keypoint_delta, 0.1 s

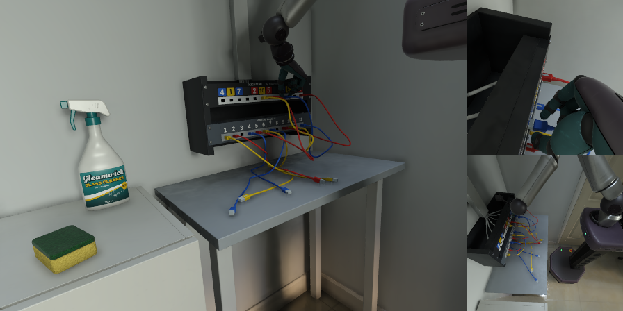R 191 -21 917, -20 89 41, 90 0 44, 11, tips 15 29 124, 15 65 126, 7 45 66, -10 42 58, -22 41 54. Base. Camera 1031, -2 20 98, 100 8 0

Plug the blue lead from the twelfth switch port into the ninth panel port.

R504504491500495513492495509t500500500i500499500m500498506r500497504l501498505 B500500500
